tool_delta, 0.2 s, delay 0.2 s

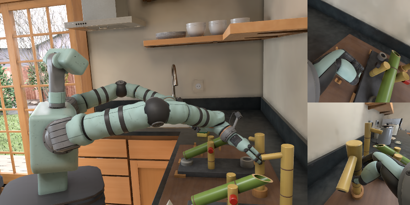R 344 386 890, 72 70 -3, -4 0 -100, 27, tips 13 19 104, 18 58 105, 4 59 105. L 183 383 1242, 20 53 -83, -83 -36 -43, 0, tips 18 -37 67, 15 -40 104, 5 -37 63. Base. Camera 538, -1 18 98, 100 6 0

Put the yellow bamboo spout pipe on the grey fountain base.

R520500480500500500485t501511498i499493498m500495499 L500500500t500500500i500501501m500500500 B500500500
